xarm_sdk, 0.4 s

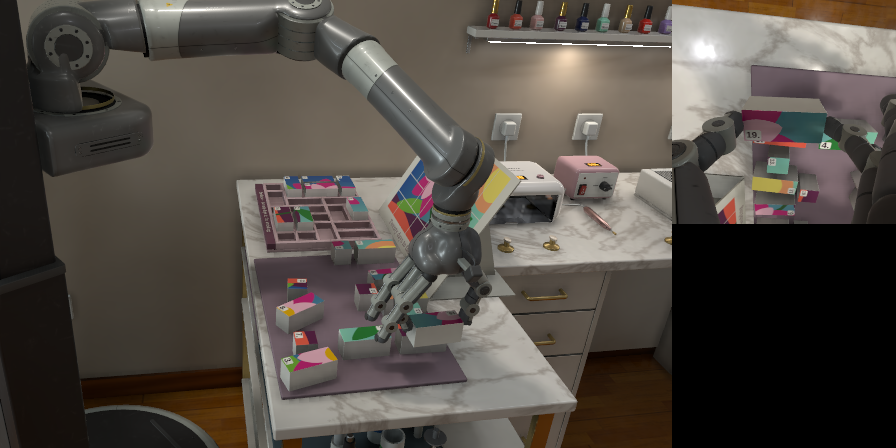R 379 -565 111, 1 -1 -100, -85 52 -1, 80, tips 0 -53 176, 30 104 172, 0 51 178, -30 103 173. Base. Camera -403 -1050 717, 66 61 -44, 70 -71 6
arm.set_servo_cartesian([379.4, -565.0, 110.5, -179.2, 0.0, -121.4])
arm.set_gripper_position(449)
arm.move_thumb(0.0, -53.2, 175.5)
arm.move_index(30.3, 103.9, 172.2)
arm.move_middle(0.0, 50.6, 177.9)
arm.move_ring(-30.3, 103.0, 172.6)
base.move(0.0, 0.0, 0.0)

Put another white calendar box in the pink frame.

arm.set_servo_cartesian([425.3, -485.6, 114.9, -179.5, -0.3, -108.1])
arm.set_gripper_position(366)
arm.move_thumb(0.0, -47.2, 175.5)
arm.move_index(30.3, 97.9, 175.2)
arm.move_middle(0.0, 40.6, 176.9)
arm.move_ring(-30.3, 95.4, 175.7)
base.move(0.1, 0.0, 0.0)
